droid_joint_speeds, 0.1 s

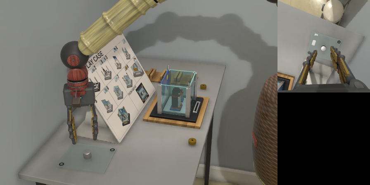R joints -6 45 24 58 0 52 88, 769 75 99, 0 0 -100, 99 14 0, 52. Torso joints 235. Base. Camera 527 1096 794, 5 -88 -47, -100 -4 -3

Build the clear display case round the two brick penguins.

[0.00, 0.07, 0.03, -0.02, 0.00, -0.08, 0.00, 0.61, 0.000, 0.000, 0.000, 0.00]
